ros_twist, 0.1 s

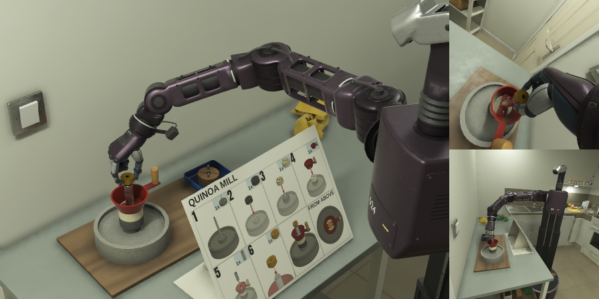R 537 -438 199, -1 0 -100, 95 31 -2, 14, tips 12 20 104, 15 58 105, 6 36 59, -9 34 53, -18 33 48. Base. Camera 577 884 1175, -16 -81 -57, -98 19 1

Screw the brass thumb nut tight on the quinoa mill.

twist: {linear: {x: -0.004, y: -0.001, z: -0.008}, angular: {x: 0.00, y: -0.02, z: -1.31}}
gripper: {position: 0.000}
thumb: {thumb_x: 0.000, thumb_y: 0.000, thumb_z: 0.000}
index: {index_x: 0.000, index_y: 0.000, index_z: 0.000}
middle: {middle_x: 0.000, middle_y: 0.001, middle_z: -0.011}
ring: {ring_x: 0.000, ring_y: 0.000, ring_z: 0.000}
little: {little_x: 0.000, little_y: 0.000, little_z: 0.000}
cmd_vel: {linear: {x: 0.000, y: 0.000}, angular: {z: 0.00}}
